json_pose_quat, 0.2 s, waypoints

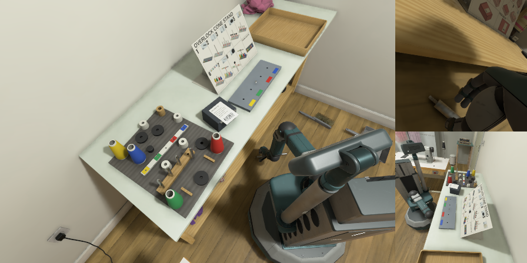R 512 86 48, 0 7 -100, 100 5 0, 30, tips 15 25 124, 21 69 125, 4 69 125. Base. Camera -231 465 1636, 55 7 -83, -5 -99 -11
{"arm": {"position": [0.512, 0.086, 0.048], "rotation": [0.025, -0.687, -0.726, -0.024], "gripper": 0.030, "thumb": [0.015, 0.025, 0.124], "index": [0.021, 0.069, 0.125], "middle": [0.004, 0.069, 0.125]}, "base": [0.000, 0.000, 0.000]}

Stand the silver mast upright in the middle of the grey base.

{"arm": {"position": [0.512, 0.085, 0.048], "rotation": [0.025, -0.686, -0.726, -0.024], "thumb": [0.015, 0.024, 0.124], "middle": [0.004, 0.070, 0.125]}}
